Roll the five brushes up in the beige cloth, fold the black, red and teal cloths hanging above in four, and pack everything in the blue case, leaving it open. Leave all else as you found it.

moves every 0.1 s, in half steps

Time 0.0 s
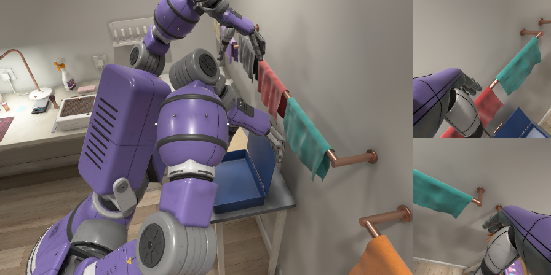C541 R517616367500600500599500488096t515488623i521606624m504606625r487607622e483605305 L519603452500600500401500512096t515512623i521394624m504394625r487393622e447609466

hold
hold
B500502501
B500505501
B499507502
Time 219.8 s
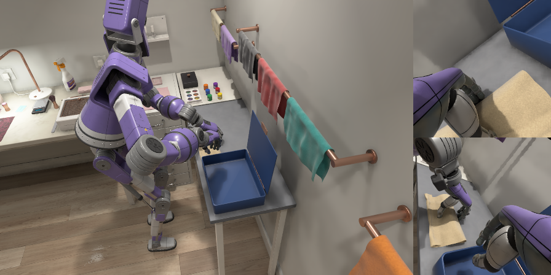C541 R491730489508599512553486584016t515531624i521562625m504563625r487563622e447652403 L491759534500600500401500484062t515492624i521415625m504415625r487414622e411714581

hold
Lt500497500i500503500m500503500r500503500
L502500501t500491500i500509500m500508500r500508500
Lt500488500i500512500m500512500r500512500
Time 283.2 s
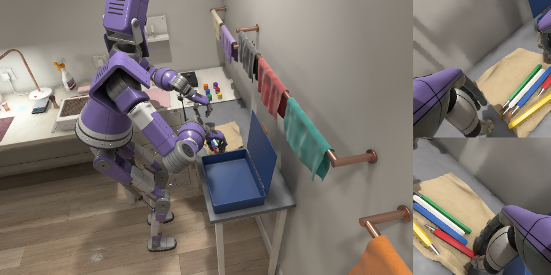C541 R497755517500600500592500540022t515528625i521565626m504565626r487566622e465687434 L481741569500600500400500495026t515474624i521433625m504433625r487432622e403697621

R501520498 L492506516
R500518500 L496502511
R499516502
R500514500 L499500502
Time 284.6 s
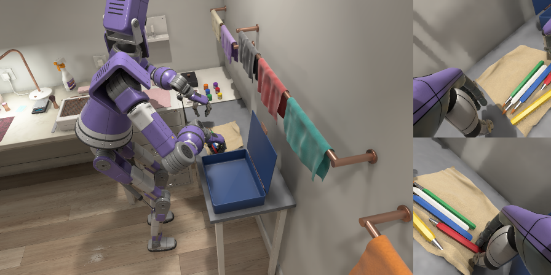C541 R497760517500600500592500540011t515534625i521560626m504559626r487559622e464689435 L480741571500600500400500494026t515474624i521433625m504433625r487432622e401695623

Rt500504499i500497499m500497499r500494500
Rt501511497i500495498m500496498r500494499
Rt501512497i500495498r501497499
Rm500497499r501497499
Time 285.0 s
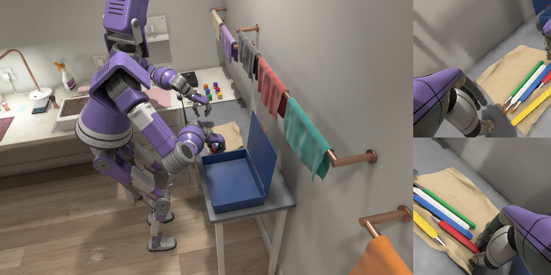C541 R497760517500600500592500540008t515534625i521557626m504556625r487553622e464689435 L480741571500600500400500494026t515474624i521433625m504433625r487432622e401695623

hold
Rr500498499
hold
hold
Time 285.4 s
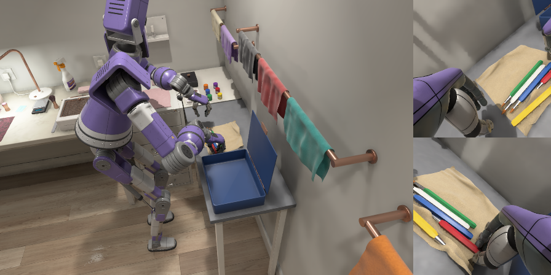C541 R497759517500600500592500540008t515534625i521557626m504556626r487553622e464689435 L480741571500600500400500494026t515474624i521433625m504433625r487432622e401695623

hold
hold
hold
hold
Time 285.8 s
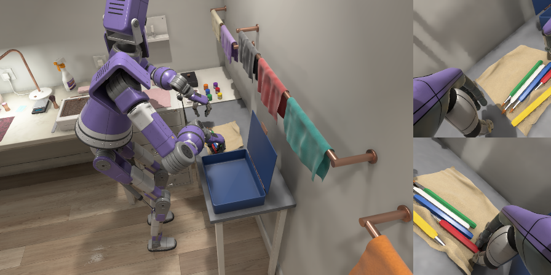C541 R497759517500600500592500540008t516534625i521557626m504556626r487553622e464689435 L480741571500600500400500494026t515474624i521433625m504433625r487432622e401695623

hold
R501500498
R501500496
R503500492
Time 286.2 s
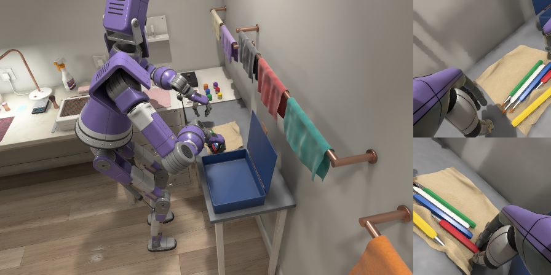C541 R497759517500600500592500540008t516534625i521557626m504556626r487552622e463689435 L480741571500600500400500494026t515474624i521433625m504433625r487432622e401695623

R503500491
R505498487
R507498488
R506496489
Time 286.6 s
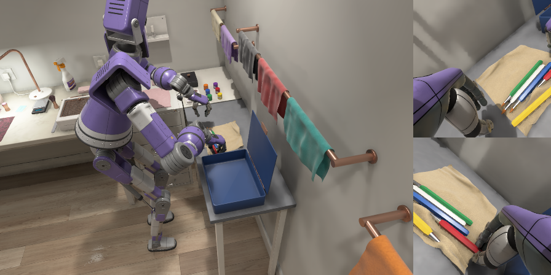C541 R498759515500600500592500540008t516534625i521558626m504556626r487552622e463687433 L480741571500600500400500494026t515474624i521433625m504433625r487432622e401695623

R505494491
R502488494
R501482498
R501480503
